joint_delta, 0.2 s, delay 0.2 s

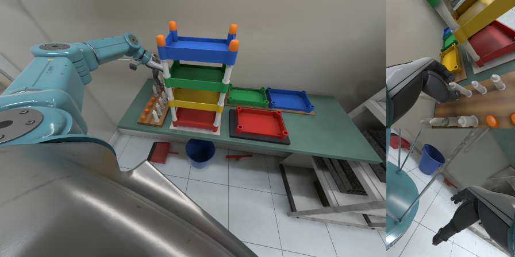R joints -6 34 -71 66 -82 -34 123, 129 -223 486, 4 -4 -100, 92 38 2, 96, tips 15 -12 123, 21 106 124, 4 106 125. L joints 86 72 -89 55 131 -61 -71, 518 543 932, 4 -3 -100, -76 64 -5, 29, tips 15 -25 124, 21 -69 125, 4 -69 125. Torso joints 296. Base. Head 38 53. Camera 131 46 1342, 47 37 -80, 62 -79 0

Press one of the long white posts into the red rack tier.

R501498499495497500504500t500500500i500500500 L417453482430587549404490t500496500i500505500m500505500 T501
